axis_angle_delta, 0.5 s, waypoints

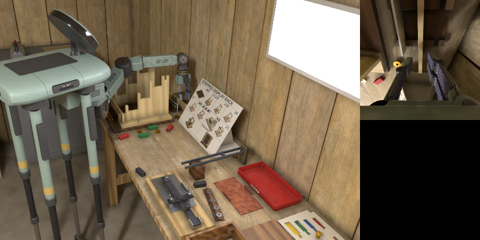R 844 -43 97, -4 -16 -99, 97 -24 0, 36. Base. Camera -643 -1435 1051, 63 61 -48, 70 -71 4

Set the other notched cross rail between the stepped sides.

position: 1.6 6.0 -4.1; gripper: 2.2
base: 0.0 0.0 0.0
